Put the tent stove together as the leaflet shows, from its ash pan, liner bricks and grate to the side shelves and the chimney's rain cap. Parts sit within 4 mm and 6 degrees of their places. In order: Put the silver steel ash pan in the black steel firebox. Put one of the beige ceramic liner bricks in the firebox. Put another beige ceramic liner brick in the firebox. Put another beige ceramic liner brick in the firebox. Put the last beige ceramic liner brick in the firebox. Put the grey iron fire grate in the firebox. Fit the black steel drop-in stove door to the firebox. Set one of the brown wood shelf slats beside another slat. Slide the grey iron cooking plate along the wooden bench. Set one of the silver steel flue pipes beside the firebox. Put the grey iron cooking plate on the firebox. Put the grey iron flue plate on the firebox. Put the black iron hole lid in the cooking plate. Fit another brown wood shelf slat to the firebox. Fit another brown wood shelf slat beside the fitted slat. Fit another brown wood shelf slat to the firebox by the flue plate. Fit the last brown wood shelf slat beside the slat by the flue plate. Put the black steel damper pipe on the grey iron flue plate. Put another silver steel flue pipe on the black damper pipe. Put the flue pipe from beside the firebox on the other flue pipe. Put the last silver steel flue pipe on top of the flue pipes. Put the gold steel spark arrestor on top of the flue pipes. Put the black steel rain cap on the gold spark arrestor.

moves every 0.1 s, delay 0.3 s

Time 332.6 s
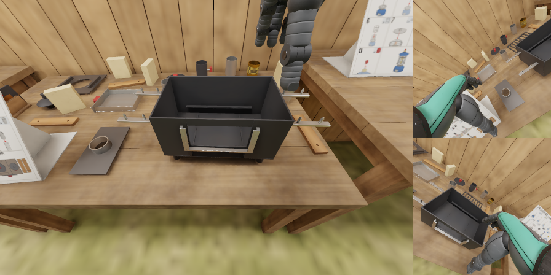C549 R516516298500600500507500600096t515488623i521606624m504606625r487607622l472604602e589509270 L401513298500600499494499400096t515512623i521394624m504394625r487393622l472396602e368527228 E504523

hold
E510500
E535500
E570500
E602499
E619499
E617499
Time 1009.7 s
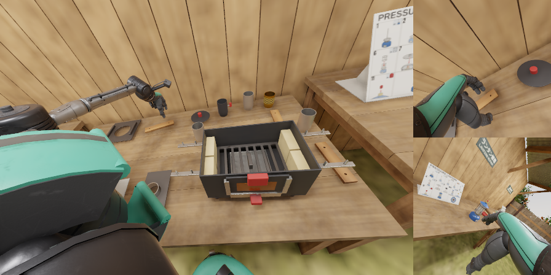C544 R640527217533588534562453563096t516487623i524606624m506606626r490540566l479539559e559515120 L419601413499600500518501402054t515488624i524419625m506419625r490459565l478461559e395534309 E546534

L481524513500498500500
L491516507
L498507503
hold
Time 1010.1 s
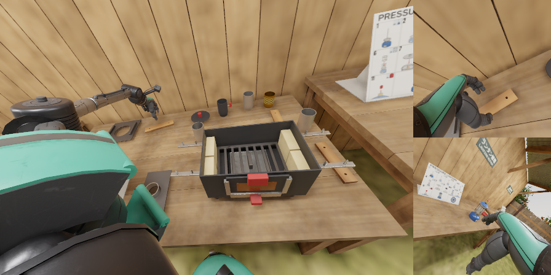C544 R640527217533588534562453563096t516487623i524606624m506606626r490540566l479539559e559515120 L403610422500600500522499403054t515488624i524419625m506419625r490459565l478461559e402535317 E546534

L501500500
L500501500
L498508499501499500500
L495515498
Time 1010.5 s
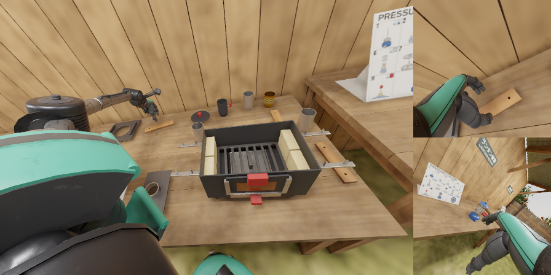C544 R640527217533588534562453563096t516487623i524606624m506606626r490540566l479539559e559515120 L402613423500600500523500403054t515488624i524419625m506419625r490459565l478461559e405536320 E546534

L495522498
L496525499
L498525499
L499521500
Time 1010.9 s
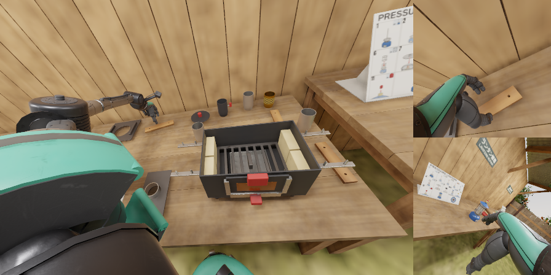C544 R640527217533588534562453563096t516487623i524606624m506606626r490540566l479539559e559515120 L400617423500600501523501403054t515488624i524419625m506419625r490459565l478461559e406537320 E546534

L500516500
L500510500
L500505500
hold
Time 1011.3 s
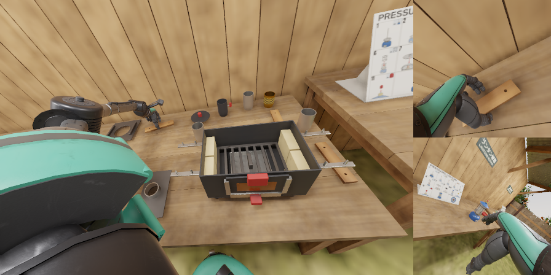C544 R640527217533588534562453563096t516487623i524606624m506606626r490540566l479539559e559515120 L400627423500600500523500403054t515488624i524419625m506419625r490459565l478461559e410540323 E546534

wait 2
Lt501500500
Lt501496500i500503500m500503500
Lt501494500i500505500m500505500
Li500505500
Lt500495500i500505500m500505500
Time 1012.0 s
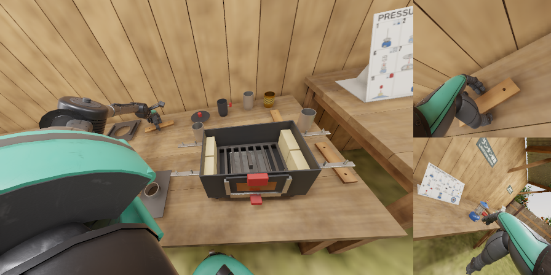C544 R640527217533588534562453563096t516487623i524606624m506606626r490540566l479539559e559515120 L400629423500600500523500403054t515488624i524419625m506419625r490459565l478461559e412542324 E546534

Lt500496500i500505500m500505500
Lt500496500i500505500m500505500
Lt500496500i500504500m500505500
Lt500495500i500505500m500505500
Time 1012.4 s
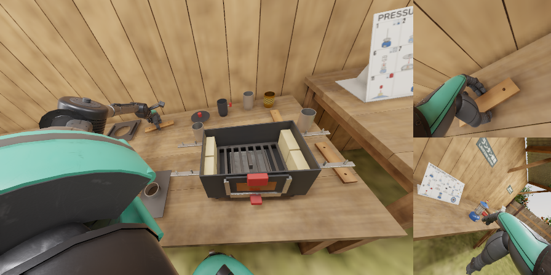C544 R640527217533588534562453563096t516487623i524606624m506606626r490540566l479539559e559515120 L400629423500600500523500403043t515483624i524425625m506425625r490459565l478461559e411541324 E546534

Lt499500500i500499500m500502500
Lt501485497i499506499m500506498r500500499
Lt502470492i498513497m500512495r500500497l501500498
Lt504460485i498519494m500518492
Lt504462486r500500497l501499497
Lt504461485i498520493m499520492r500500497
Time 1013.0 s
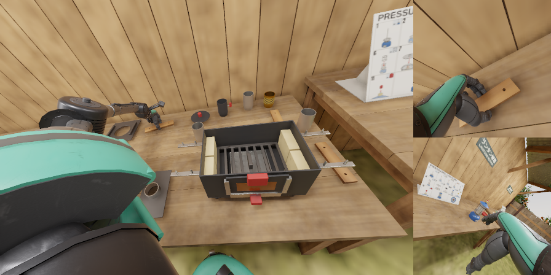C544 R640527217533588534562453563096t516487623i524606624m506606626r490540566l479539559e559515120 L400628423500600500524500403036t515481624i524430625m506430625r490459565l478461559e411541324 E546534

Li497520494l501500498
Lr500500497l500500498
hold
Lr500499497l500500498
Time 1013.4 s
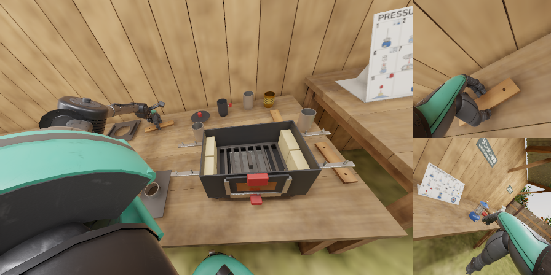C544 R640527217533588534562453563096t516487623i524606624m506606626r490540566l479539559e559515120 L400629423500600500524500403034t515479624i525431625m507430625r490459561l479460556e411541324 E546534

L500499500
L500497500r500499498l500499498
L499493500
L499486500
L500479499r500499499l500499499
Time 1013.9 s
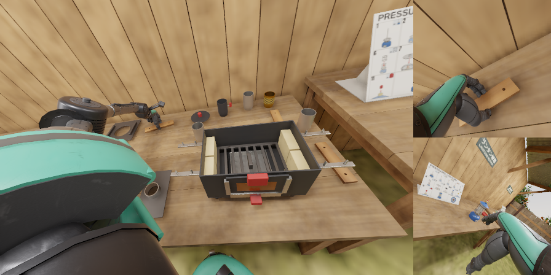C544 R640527217533588534562453563096t516487623i524606624m506606626r490540566l479539559e559515120 L400629423500600500523500403034t515479624i524430625m506430625r490459558l479460553e411541324 E546534

L501473499500501500500
L503469499500504500500
L508463498500507500500
L516458495500509500500
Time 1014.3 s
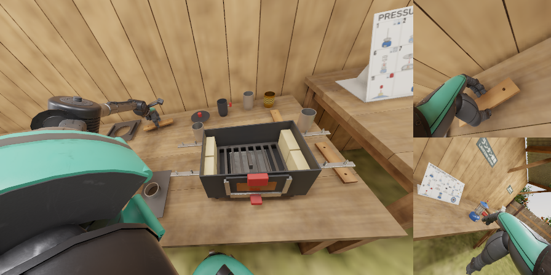C544 R640527217533588534562453563096t516487623i524606624m506606626r490540566l479539559e559515120 L400624423500600501524501403034t515479624i524430625m506430625r490458557l478459552e409539322 E546534

L529457491500513500500
L542462488500516500500e484497485
L553474486499519500500e489500489
L560486485499521500500e494501495
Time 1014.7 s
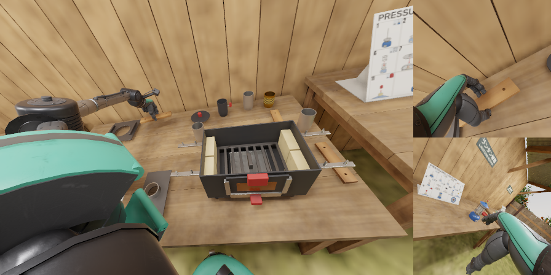C544 R640527217533588534562453563096t516487623i524606624m506606626r490540566l479539559e559515120 L403609422500600501516501401034t515479624i524430625m506430625r490458556l478458551e402535316 E546534

L563494484499523499500
L564499482500523499500
L564501482500522500500
L564501483500522500500
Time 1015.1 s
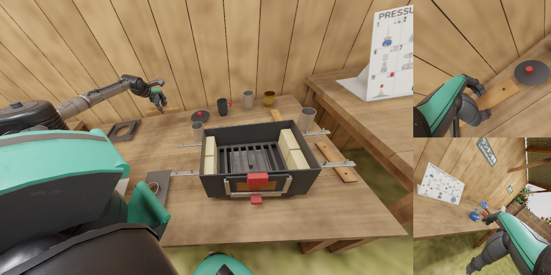C544 R640527217533588534562453563096t516487623i524606624m506606626r490540566l479539559e559515120 L423597416499600501490501400034t515479624i524430625m506430625r490458556l478458551e397534312 E546534

L563500483499522499500
L563500483499522499500
L563499483500522500500
L562500483500522500500
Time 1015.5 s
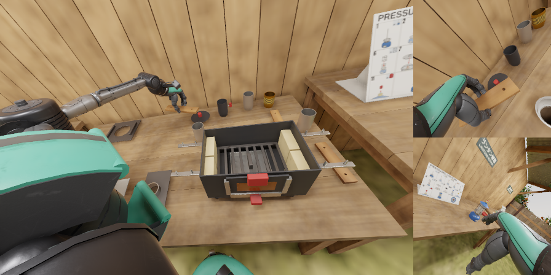C544 R640527217533588534562453563096t516487623i524606624m506606626r490540566l479539559e559515120 L449598410499600501460501408034t515479624i524430625m506430625r490458556l478458551e399534314 E546534

L562500483500522500500
L562500483500522499500
L563499483500522499500e530499520
L562499484500521500500e534498520
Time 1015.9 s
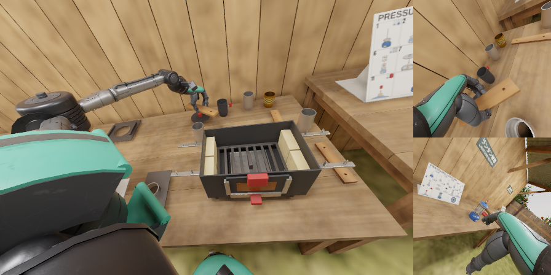C544 R640527217533588534562453563096t516487623i524606624m506606626r490540566l479539559e559515120 L474598403500600501433500425034t515479624i524430625m506430625r490458556l478458551e406534320 E546534

L562498484500521500500e537499519
L562501483500522500500e540502517
L562503484500522499500e545504516
L560508484500521499500
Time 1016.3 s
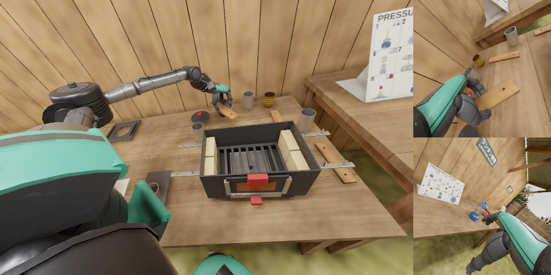C544 R640527217533588534562453563096t516487623i524606624m506606626r490540566l479539559e559515120 L500598396500600501414501450034t515479624i524430625m506430625r490458556l478458551e418535328 E546534

L554520485500519500500
L547532487500517500500
L534541491500514500500
L521543495501510499500
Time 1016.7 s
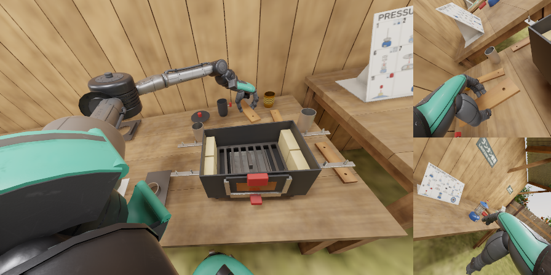C544 R640527217533588534562453563096t516487623i524606624m506606626r490540566l479539559e559515120 L525599389500600500402500478034t515479624i524430625m506430625r490458556l478458551e437536335 E546534

L509539498501507499500
L503532499501505499500
L501519499
hold
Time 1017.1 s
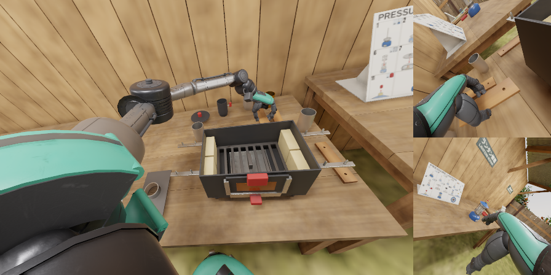C544 R640527217533588534562453563096t516487623i524606624m506606626r490540566l479539559e559515120 L540614385500600499400500499034t515479624i524430625m506430625r490458556l478458551e454545336 E546534

L500499500500500500500
hold
hold
L500506501499500500500e506500499
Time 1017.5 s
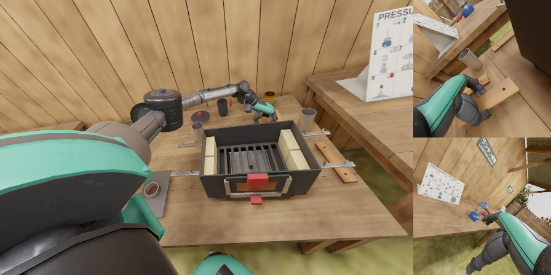C544 R640527217533588534562453563096t516487623i524606624m506606626r490540566l479539559e559515120 L541623385501600500400501504034t515479624i524430625m506430625r490458556l478458551e458550334 E546534

L500512501498500500500
L500513501
L500509500
L500505500
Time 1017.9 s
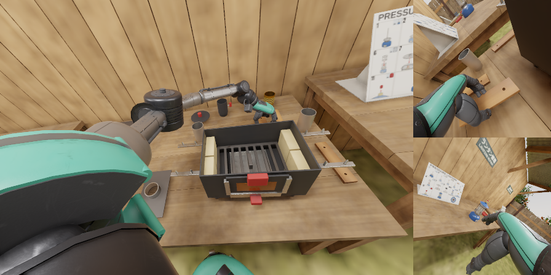C544 R640527217533588534562453563096t516487623i524606624m506606626r490540566l479539559e559515120 L541624385501600499400501504034t515479624i524430625m506430625r490458556l478458551e460550335 E546534

L500502500
L499501500
hold
hold
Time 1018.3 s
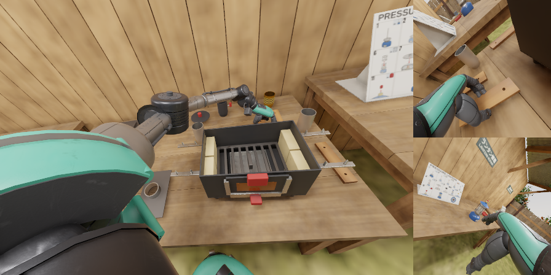C544 R640527217533588534562453563096t516487623i524606624m506606626r490540566l479539559e559515120 L541628385501600498400501504034t515479624i524430625m506430625r490458556l478458551e462553334 E546534

hold
L500499500 E494500
E476499
E448498
E415497
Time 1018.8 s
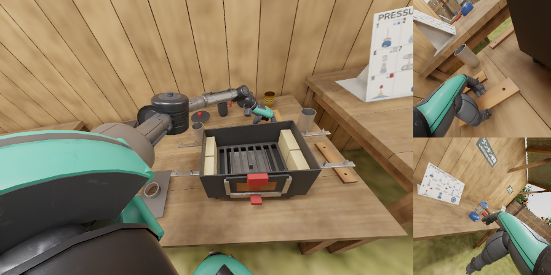C544 R640527217533588534562453563096t516487623i524606624m506606626r490540566l479539559e559515120 L541629385501600498400501504034t515479624i524430625m506430625r490458556l478458551e462553333 E546534

E384497
E359496
E342495
E333494
